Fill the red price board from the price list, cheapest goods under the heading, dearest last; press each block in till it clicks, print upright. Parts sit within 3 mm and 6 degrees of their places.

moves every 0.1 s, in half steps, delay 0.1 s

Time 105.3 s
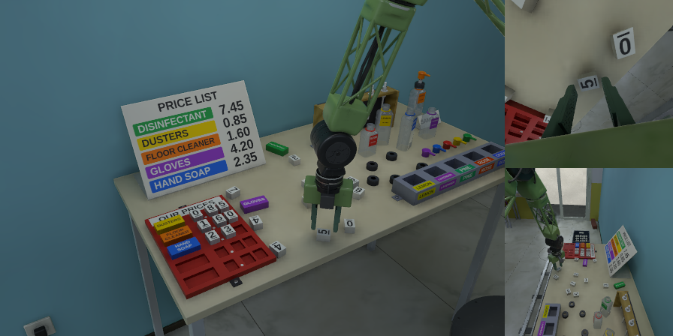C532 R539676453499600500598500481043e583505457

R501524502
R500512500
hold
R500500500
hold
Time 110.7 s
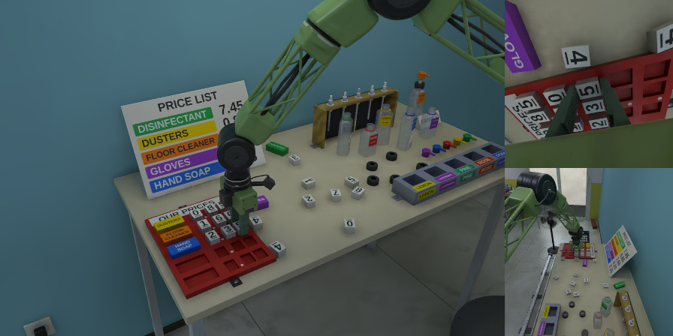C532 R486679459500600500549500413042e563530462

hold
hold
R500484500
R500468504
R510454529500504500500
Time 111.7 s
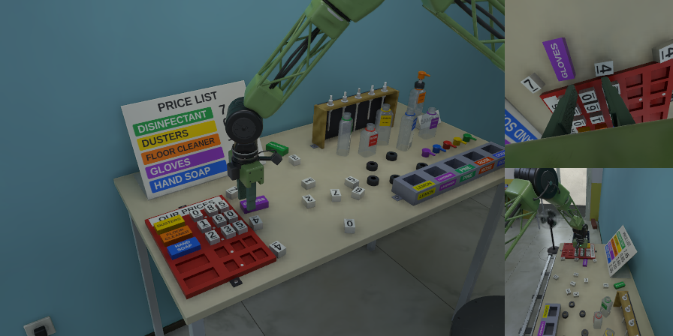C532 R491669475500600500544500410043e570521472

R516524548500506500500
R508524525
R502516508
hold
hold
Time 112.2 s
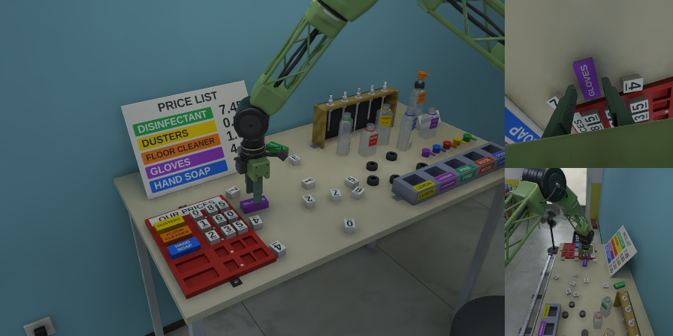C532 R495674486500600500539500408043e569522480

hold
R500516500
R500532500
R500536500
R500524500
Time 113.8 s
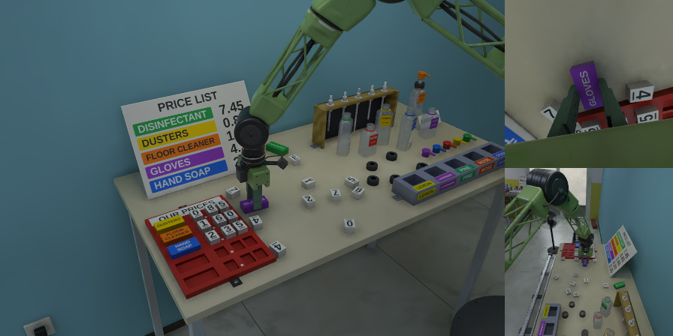C532 R495681486500600500539500408032e566526480

hold
R500484500
R499464498
R488446481
R474442462
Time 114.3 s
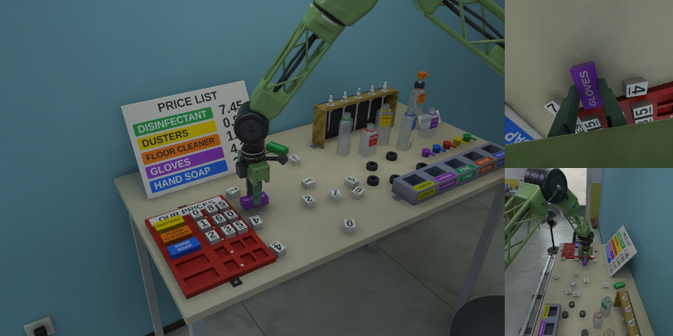C532 R495676486500600500539500408032e568524480

R460458435500496500500
R448478416500494500500
R442494408500494500500
R441500406500496500500
R444500407500494500500
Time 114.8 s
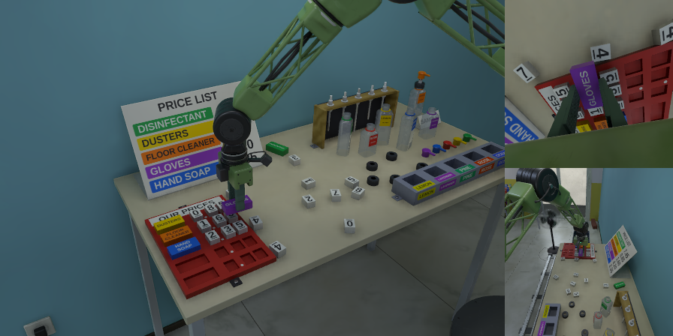C532 R482668467500600500543500410032e567524469

R442500408500494500500
R442502408500494500500
R442502408498494501500
R445504409
R446506415499496503500
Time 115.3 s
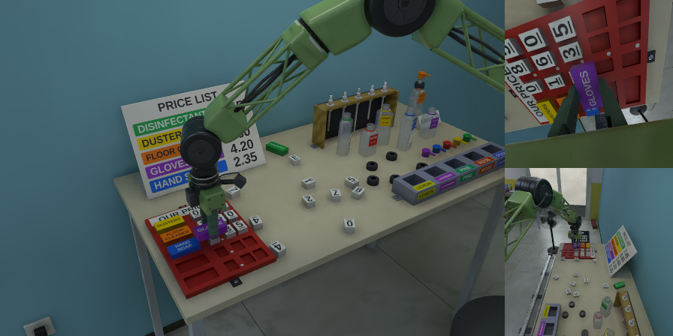C532 R467668442501600500548500412032e560536453

R456518431501496502500
R468526451
R485528474
R495524491
R500514500
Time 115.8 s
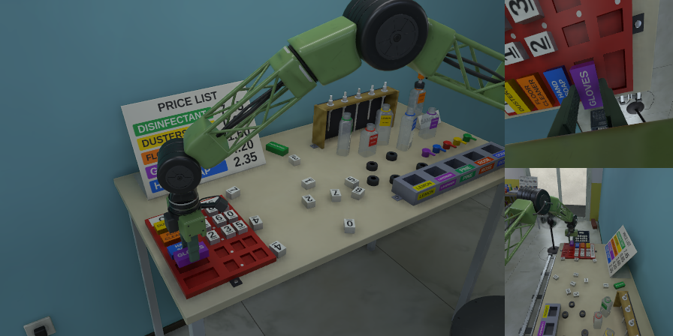C532 R459673428500600500549500413032e555548444

hold
hold
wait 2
R501508502
R501514502
R500518500
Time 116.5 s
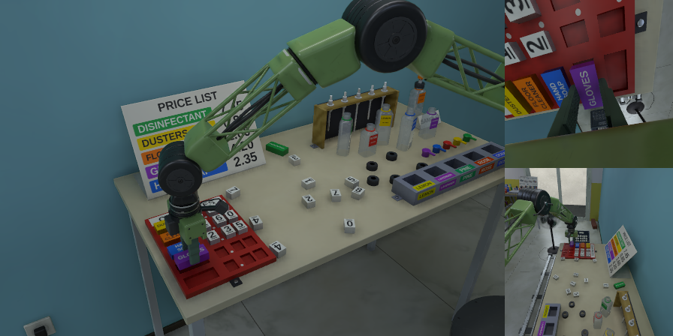C532 R459675429500600500549500413032e555549443

R499520498
R500528500
R500536500
R500538500
R500546500
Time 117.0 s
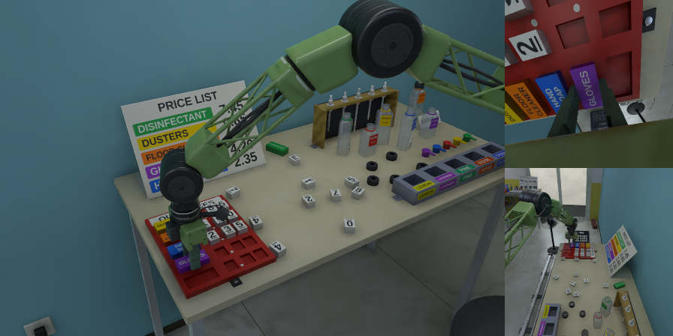C532 R459679429500600500549500413032e553552443

hold
R500540500
R500520500
R500500500
R500496500
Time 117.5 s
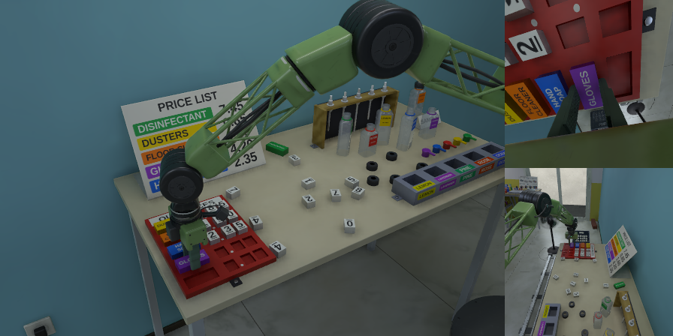C532 R459679429500600500549500413032e553552443

R500494500
hold
hold
R500494500500500500510
hold
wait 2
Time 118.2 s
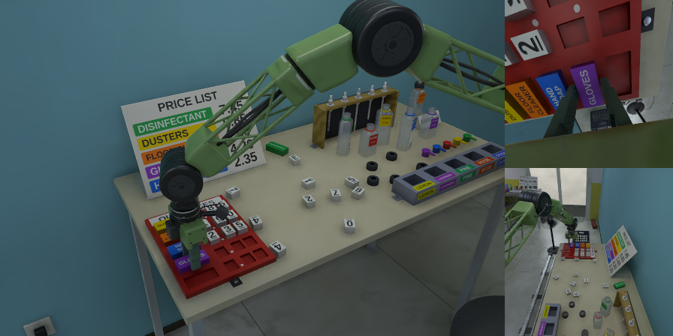C532 R459678429500600500549500413043e554551444

hold
hold
R500486500
R505468504
R523456522500502500500
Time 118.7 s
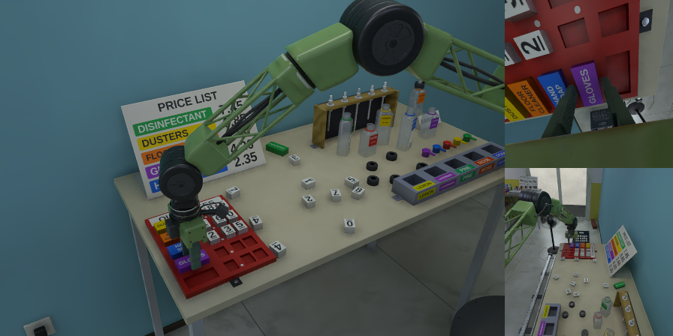C532 R459676429500600500549500413043e554551444

R545456544500504500500
R563468562500506500500
R572484571500508500500
R575498576499510498500
R577500577499510498500
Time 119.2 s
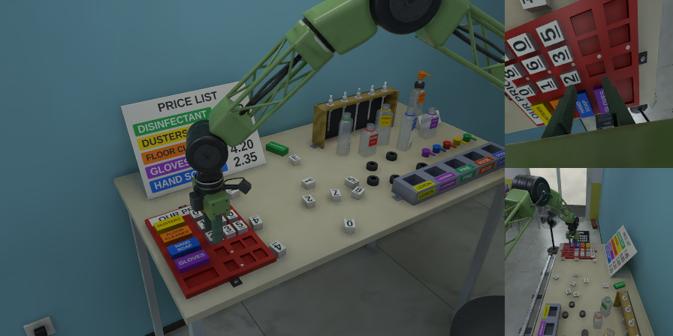C532 R473669443499600500544500410043e562534451

R577500577502510499500
R577502576502510499500
R568510568499508498500
R556518557499506498500
R537526537
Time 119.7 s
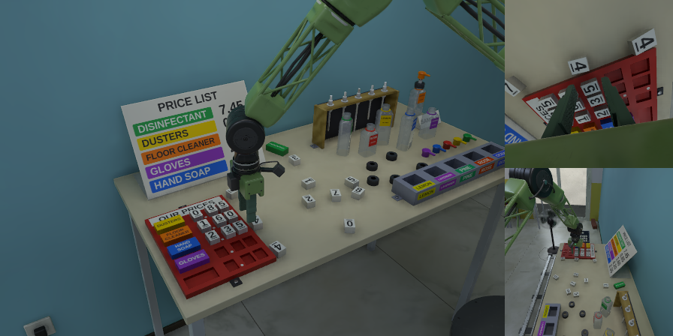C532 R492670462500600499537499407043e569521463

R521524519
R505516506
R501506502
R500500500
hold
R500502500
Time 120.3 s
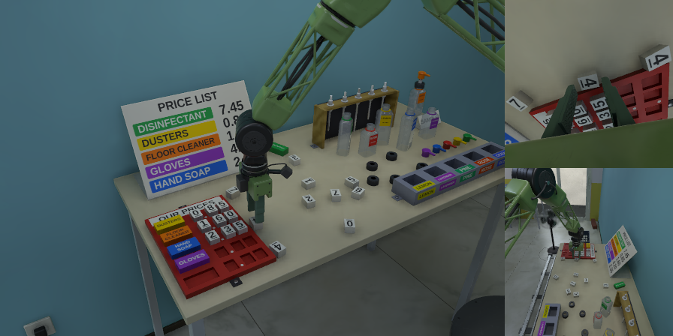C532 R496674466500600500536500407043e569521467

R500516500
R500530500
R500534500
R500526500
R500512500
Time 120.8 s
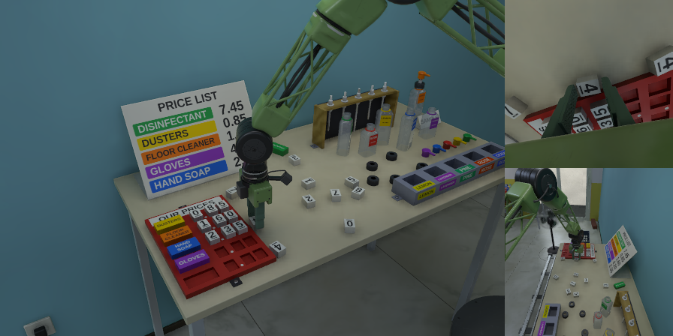C532 R496680466500600500536500407043e567525467

hold
hold
hold
R500500500500500500460
R500500500500500500460
R500500500500500500460
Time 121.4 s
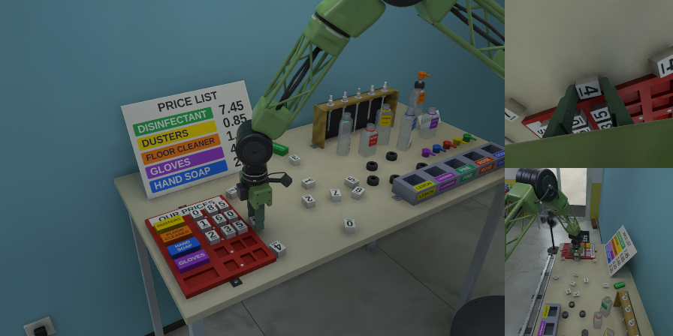C532 R496681466500600500536500407037e566526467

hold
hold
hold
hold
hold
R500484500
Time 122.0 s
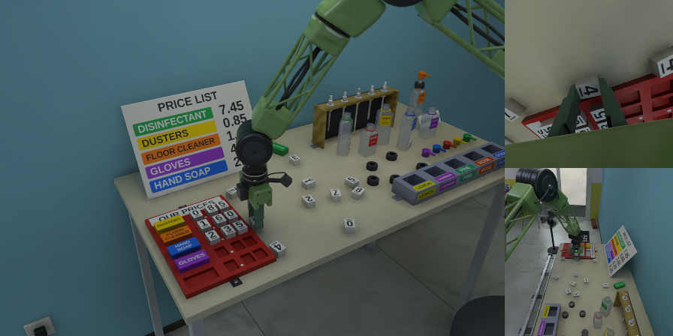C532 R496681466500600500536500407032e566526467

R499466498500504500500
R494450492500524500500
R487450484500546500500
R485464479500564500500
R483480475500576500500
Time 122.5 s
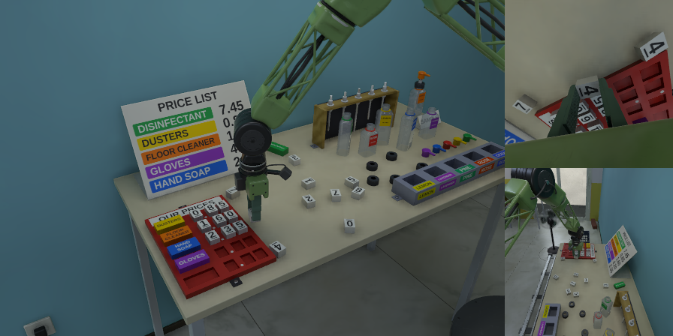C532 R495672464500600500519500402032e570521466

R480492474500580500500
R481496476500580500500
R481494476500582500500
R481496476500582500500
R483498475500582500500
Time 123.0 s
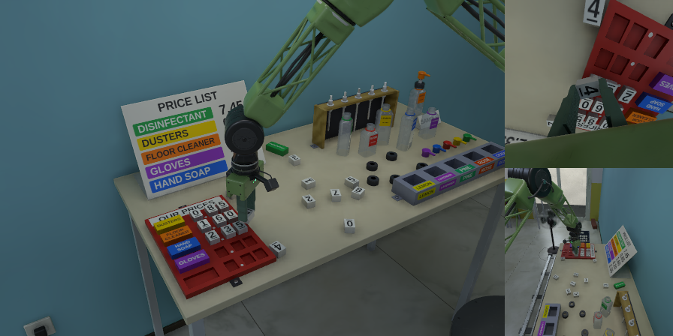C532 R490668458500600500450500414032e569521461

R480500474500580500500
R480500474500580500500
R483500475500582500500
R483500475500582500500
R481502476500582500500
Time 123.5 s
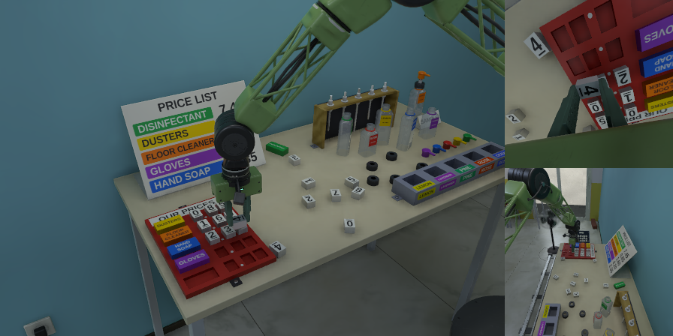C532 R485668451500600500404500471032e567524457

R480502474500582500500
R483502475500582500500
R481502476501582502500
R481504476501580502500
R483506475500578500500
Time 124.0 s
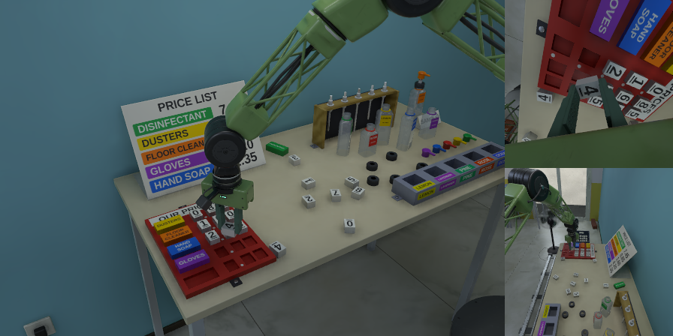C532 R480669444500600500411500545032e565528453

R480510474500572500500
R480518474500558500500
R486524480500538500500
R493528490
R497520499
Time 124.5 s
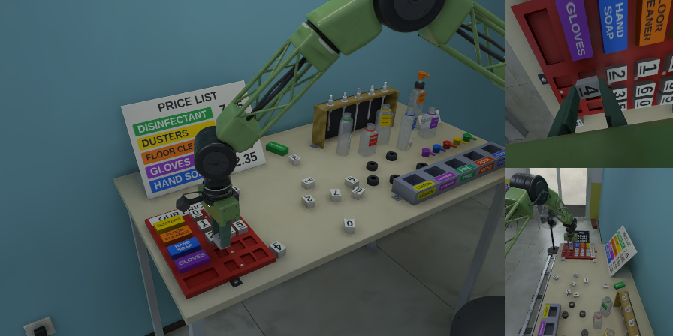C532 R475672438500600500449500586032e562534449

R500508500
hold
R500500500500502500500
hold
hold
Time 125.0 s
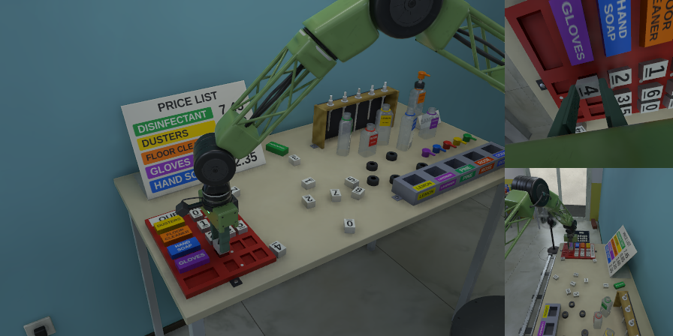C532 R475675438500600500451500587032e561536449

R501508502
R501514502
R500518500
R502520499
R502524499
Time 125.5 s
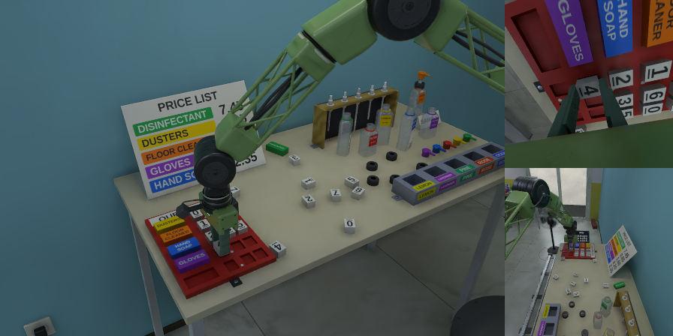C532 R475677438500600500451500587032e560537449

R500526500
R500528500
R500532500
hold
R500528500
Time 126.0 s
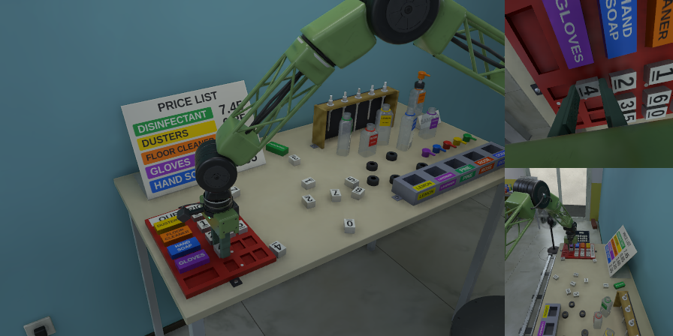C532 R475679438500600500451500587032e560538449

R500514500
R500500500
R500498500
hold
hold
R500498500499500498510
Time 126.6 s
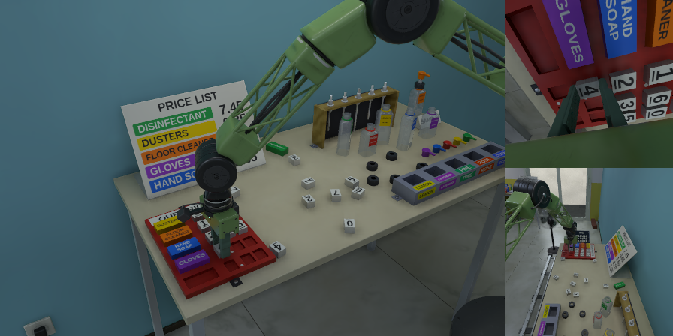C532 R475679438500600500451500587032e560538449

hold
hold
R500498500500500500500
hold
hold
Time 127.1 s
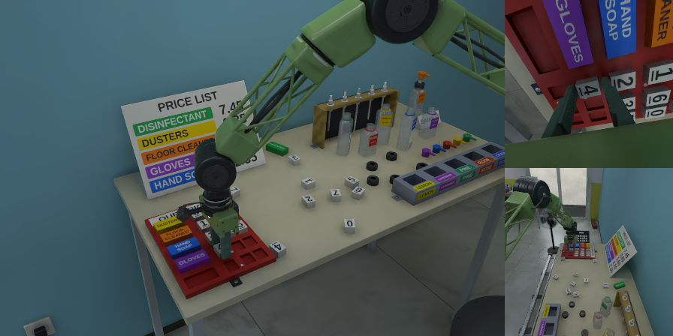C532 R475679438500600500451500587043e560538449

R500484500
R504468503
R524454521500502500500
R549456543
R568468559500504500500
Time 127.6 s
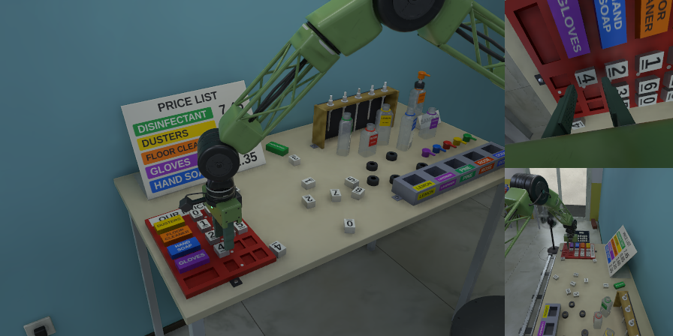C532 R478672441500600500452500588043e563533450

R578486566500506500500
R582498573500506500500
R583498575500506500500
R582498573499506498500
R582500573501506497500
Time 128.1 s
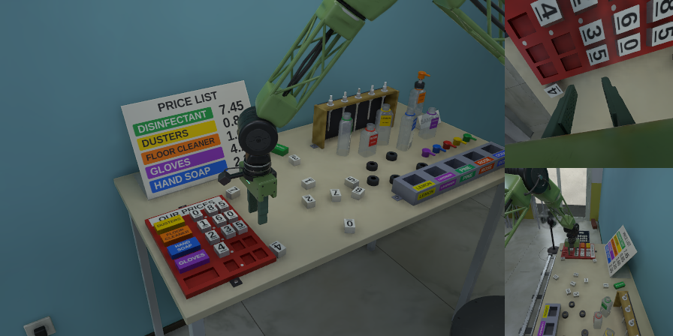C532 R500669459499600500456500590043e572517461

R582500573502506499500
R584500572500506500500
R582500573499506498500
R581504571499506498500
R573510564502504499500
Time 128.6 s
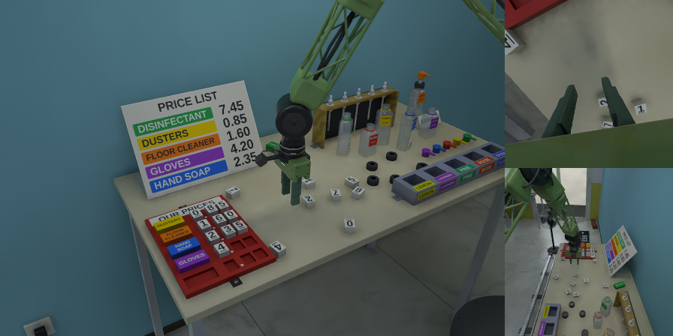C532 R521669478500600499461500592043e580507474

R564518555502504499500
R541524537
R522526520
hold
R501506502
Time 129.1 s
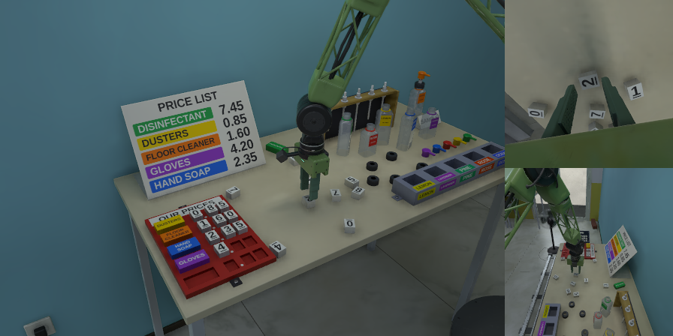C532 R533674489500600500463500593043e582506483

R500500500
hold
R500504500
R500516500
R501530502
R500532500
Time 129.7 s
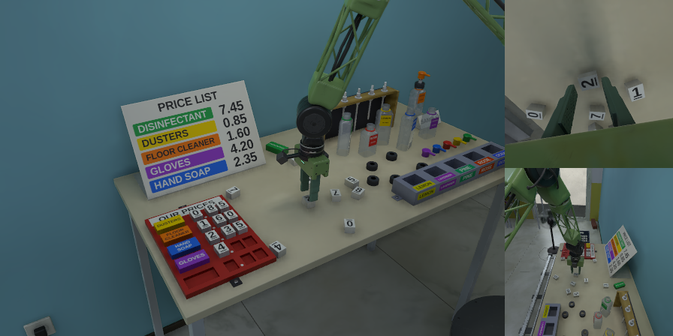C532 R534676489500600500463500593043e581507483

R500524500
R500512500
hold
hold
R500500500
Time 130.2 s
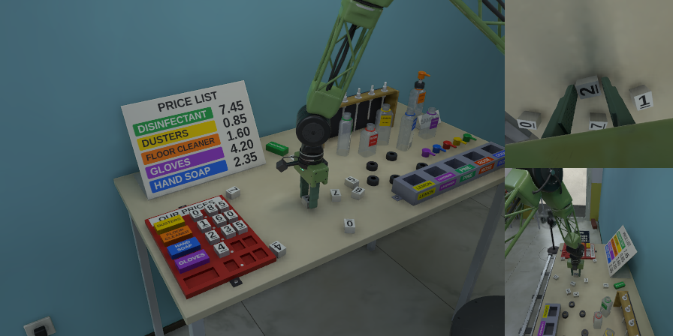C532 R534681489500600500463500593043e578511484

R500500500500500500460
R500500500500500500460
R500500500500500500460
hold
hold
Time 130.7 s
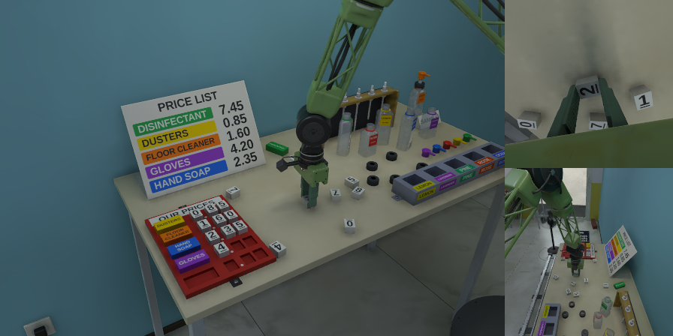C532 R533681489500600500463500593033e578511484

hold
hold
hold
R500484500
R496466497500496500500
R486448485500480500500
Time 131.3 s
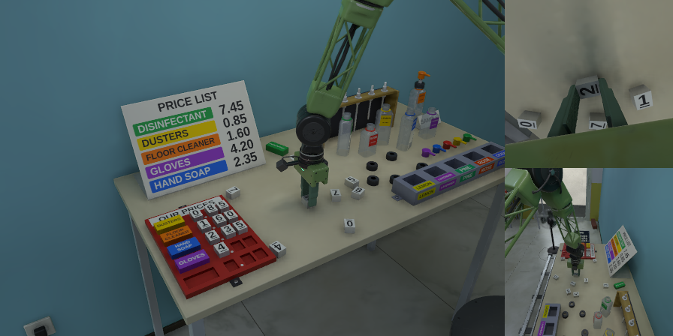C532 R533680489500600500463500593032e579510483

R470444472500462500500
R461456464500438500500
R459478460500420500500
R457494459500412500500
R457498459500410500500
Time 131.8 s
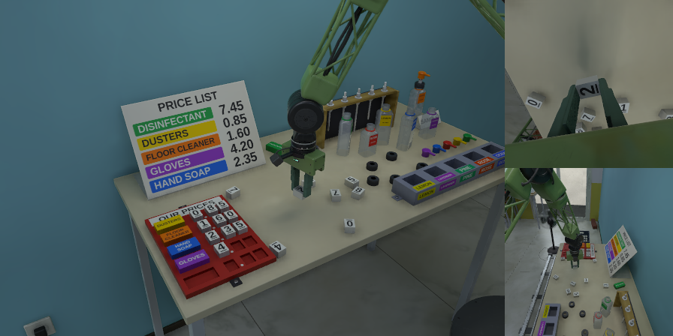C532 R526669482500600500428500569032e583505477

R458500461500408500500
R458502461498408501500
R458500461498410501500
R458500461500410500500
R458500461500410500500
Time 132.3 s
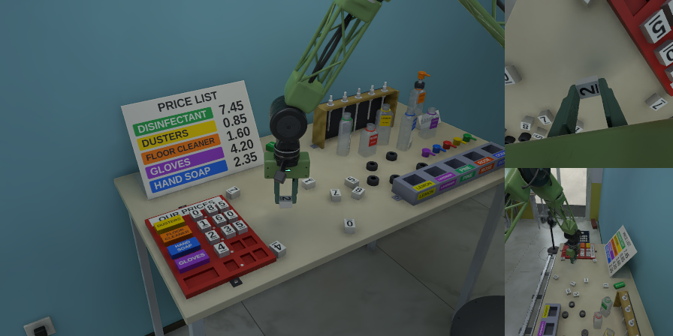C532 R515668471500600500400500492032e579509470

R459500460500412500500
R461500464500414500500
R460500462498414501500
R460500462498414501500
R460500462500414500500
